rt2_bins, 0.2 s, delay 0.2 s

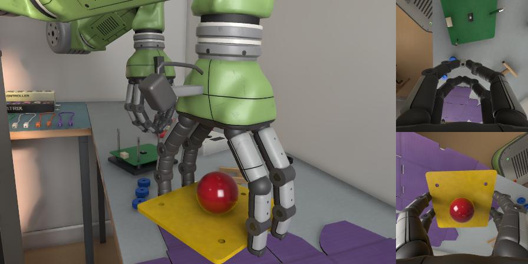R 587 -255 114, 0 0 -100, -85 52 0, 110, tips 19 -63 148, 18 63 147, -18 63 147, -18 -63 147. L 403 26 116, 9 -8 -99, 69 72 0, 7, tips 18 13 147, 18 -10 147, -18 -4 146, -18 7 146. Base. Camera 632 -545 270, -22 94 -26, 97 24 4

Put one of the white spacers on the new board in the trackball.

0 128 128 128 128 128 128 61 128 128 128 128 128 128 128 128 128 128 128 128 126 129 128 128 128 128 255 128 128 128 128 128 128 128 128 128 128 128 128 128 128 128
